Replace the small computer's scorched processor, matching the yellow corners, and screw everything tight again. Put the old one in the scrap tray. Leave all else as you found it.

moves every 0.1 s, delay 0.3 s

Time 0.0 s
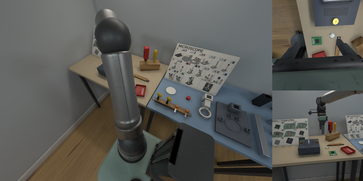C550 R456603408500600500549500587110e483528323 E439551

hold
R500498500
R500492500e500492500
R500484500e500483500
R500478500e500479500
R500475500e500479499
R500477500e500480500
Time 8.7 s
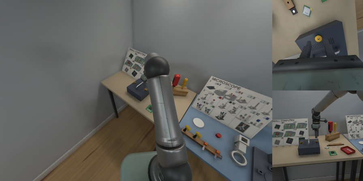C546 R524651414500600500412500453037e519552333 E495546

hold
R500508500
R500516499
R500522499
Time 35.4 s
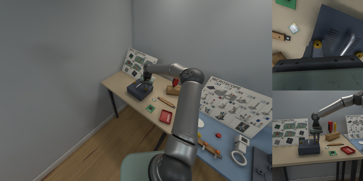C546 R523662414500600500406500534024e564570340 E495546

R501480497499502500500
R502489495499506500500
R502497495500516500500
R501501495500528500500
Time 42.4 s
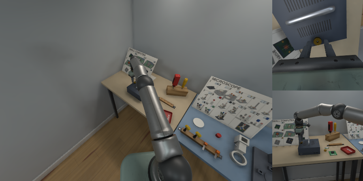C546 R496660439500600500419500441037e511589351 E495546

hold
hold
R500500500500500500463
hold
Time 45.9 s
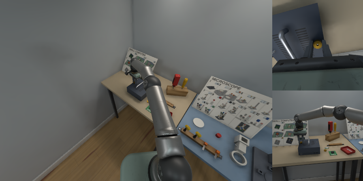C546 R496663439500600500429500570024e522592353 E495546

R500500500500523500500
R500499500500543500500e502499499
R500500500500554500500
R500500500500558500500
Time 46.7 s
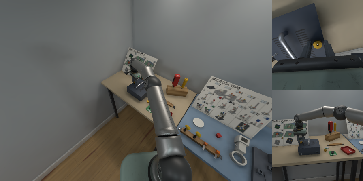C546 R496663439500600500443500582035e522592354 E495546

R500500500500558500500
R500500500500558500500
R500500500500558500500
R500500499499559500500
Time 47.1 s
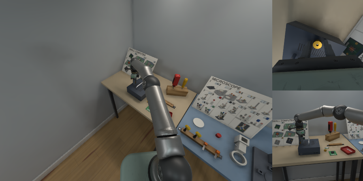C546 R496663440500600500538500592035e520591353 E495546

R500499500499559500500
R500500500500558500500
R500501500500558500500
R500500500500558500500
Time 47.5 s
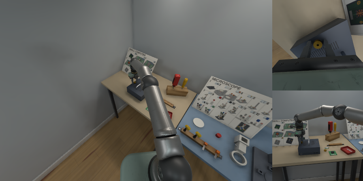C546 R496663439500600500596500528035e518591353 E495546

R500500500500558500500
R500500500500558500500
R500500500500558500500
R500500500500558500500
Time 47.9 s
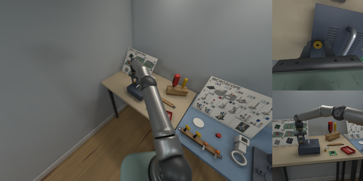C546 R496663439500600500582499443035e515591352 E495546

R500499500500558500500
R500500500500558500500
R500501500500557500500
R500500500500549500500
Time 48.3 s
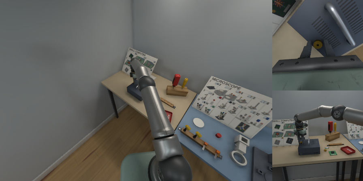C546 R496663439500600500507500400035e513591352 E495546

R500500500500535500482
R499500500500506500500
R500500500500477500500
R500500500500456500500
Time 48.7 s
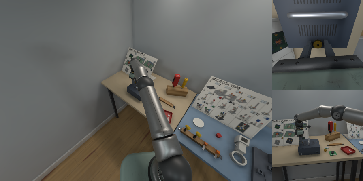C546 R497663439500600500431500428035e512591351 E495546

R500500500500446500500
R500500500500442500500
R500500500500442500490
R500500500500442501500
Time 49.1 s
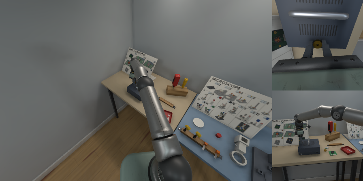C546 R496663439500600500450500413025e512591352 E495546

R500500500500442501500
R500500500500442500500
R500500500500441500500
R500500500500441500500
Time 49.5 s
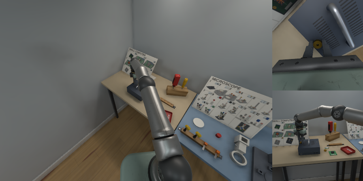C546 R496663439500600500525499403025e514591352 E495546

R500500500500442501500
R500500500500442501500
R500500500500442501500
R500500500500442501500
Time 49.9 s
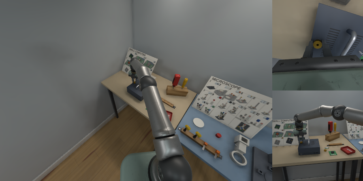C546 R496663439501600500595499469025e516591352 E495546

R500500500500442501500
R500500500500441501500
R500500500500442501500
R500500500500442500500
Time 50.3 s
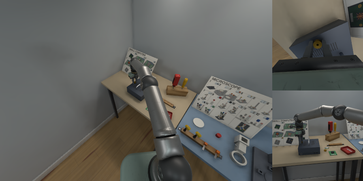C546 R496663439501600500584500554025e518591353 E495546

R500500500500441500500e508502501
R500500500500441500500
R500500500500442501500
R500500500500442501500
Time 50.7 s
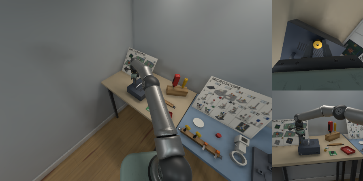C546 R496663439500600500510500599025e520591353 E495546

R500500500500443500500
R500500500500452500500
R499500500500463500500
R500500500500479501500
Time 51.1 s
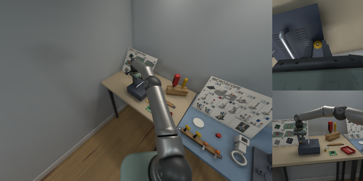C546 R496663439500600500429500570025e523592354 E495546

hold
hold
hold
R500500500500515500510
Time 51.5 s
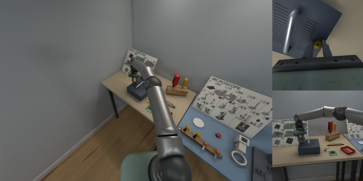C546 R496663439500600500403500523025e523593354 E495546

R500500500500531500500
R500500500500544500500
R499500500500554500500
R499500500500558500500
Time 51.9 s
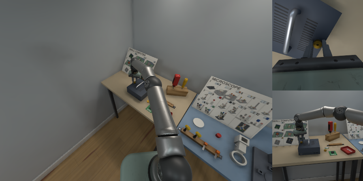C546 R496663439500600500405500530027e523593354 E495546

R500500500500558500500
R500500500500558500500
R500500500500558500500
R500500500500558500500
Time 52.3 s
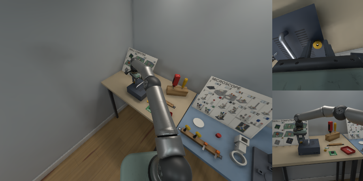C546 R496663439500600500452500588035e522592353 E495546

R500500500500559500500
R500500500500559500500
R500499500499558500500
R500499500499558500500
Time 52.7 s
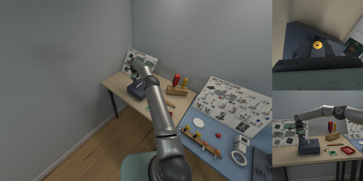C546 R496663440500600500538500593035e520591353 E495546

R500500500500558500500
R499501500500558500500
R500500500500558500500
R500500500500558500500
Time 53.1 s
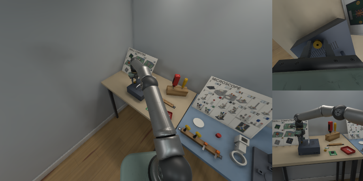C546 R497663440500600500596500528035e517591353 E495546

R500500499500558500500
R500500499500558500500
R500500500500558500500
R500500501500558500500
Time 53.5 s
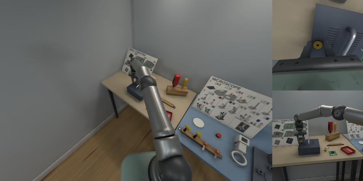C546 R496663440500600500582500443035e515591352 E495546

R500500500500559500500
R500500500500558500500e499499500
R500500500500557500500
R500501500500549500500
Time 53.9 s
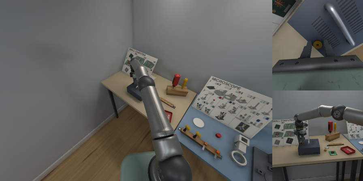C546 R496663440500600500507500400035e513591352 E495546

R500500500500534500482
R500499500500505500500
R500500500500477500500
R500500500500457500500
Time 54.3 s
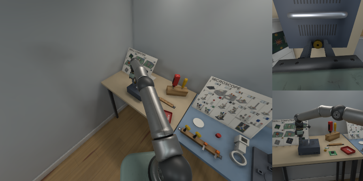C546 R496663439500600500431500428035e512591351 E495546

R500500500500446500493
R500500500500442500504
R500500500500442500500
R500500500500442501500
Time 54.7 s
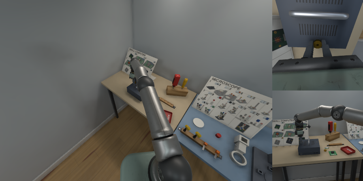C546 R496663439500600500450500413023e512591352 E495546

R500500500500442501500
R500500500500442500500
R500500500500441500500
R500500500500441500500
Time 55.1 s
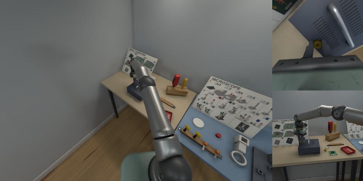C546 R496663439500600500525499403023e514591352 E495546

R500500500500442501500
R500500500500442501500
R500500500500442500500
R500500500500442500500
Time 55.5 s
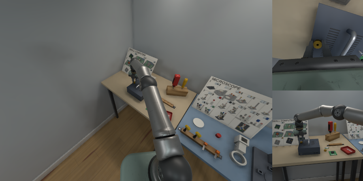C546 R496663439501600500595499469023e516591352 E495546

R500500500500442501500
R500500500500441501500
R500500500500441500500
R499500500500442500500
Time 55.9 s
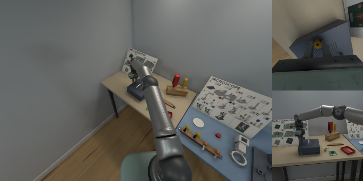C546 R496663439501600500584500554023e518591353 E495546

R499500500500442501500
R500500500500442501500
R500500500500442500500
R499500500500442500500
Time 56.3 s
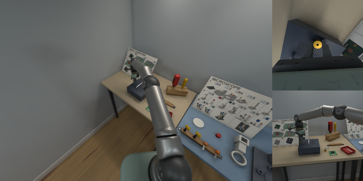C546 R496663439501600500510500599023e520591353 E495546

R499500500500443501500
R500500500500451501500
R500500500500465500512
R500500500500494500500
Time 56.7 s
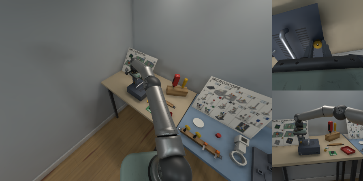C546 R496663439500600500429500571023e522592354 E495546

R500500500500523501500
R500500500500543500500
R499500500500554500500e499499499
R499500500500558500500
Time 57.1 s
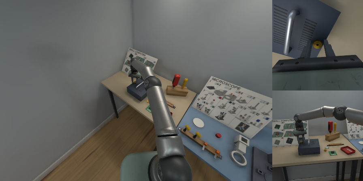C546 R496663439500600500404500527035e523593354 E495546

R501500500500558500500
R500499500500558500500
R500500500500558500500
R500500500500558500500
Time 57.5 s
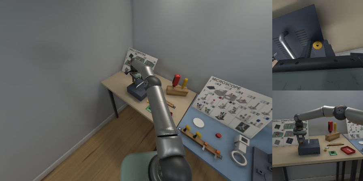C546 R496663439500600500452500588035e522592354 E495546

R500500500499558500500
R500500500499559500500
R500500500500559500500
R500500500500558500500
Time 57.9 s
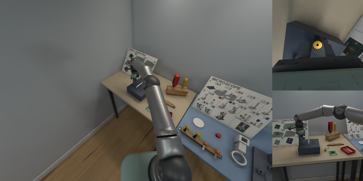C546 R496663439500600501538499592035e520590353 E495546

R501500500500558500500
R500500500500558500500
R499499500500558500500
R500500500499558500500
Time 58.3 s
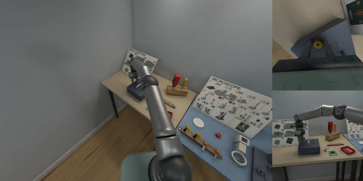C546 R496663439500600500592500538035e518590353 E495546

R501501500499558500500
R500500500500558500500
R500500500500558500500
R501500500500558500500
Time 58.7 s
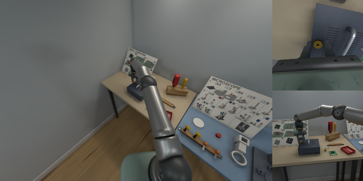C546 R496663439500600500582500443035e515591352 E495546

R500500500500558500500
R499499500500558500500
R500500500500557500500
R501501500500549500500
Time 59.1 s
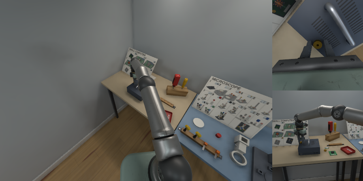C546 R496663439500600500507500400035e513591352 E495546

R500500500500537500500
R500500501500520500500
R500500500500507500500
hold
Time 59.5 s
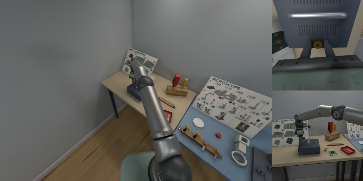C546 R496663439500600500431500428035e511590351 E495546

hold
R500500501500484500482
R500500501500468500500
R500500500500456500500
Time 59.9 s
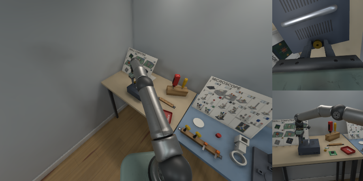C546 R496663439500600500419500442035e511590351 E495546

R500500500500446500500
R500500500500442500492
R500500500500442500500
R500500500500442500500
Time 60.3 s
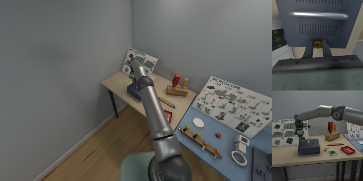C546 R496663439500600500450500414025e512591351 E495546

R500500500500442500500
R500500500500442500500
R500500501501442500500e509498502
R500500501500441500500
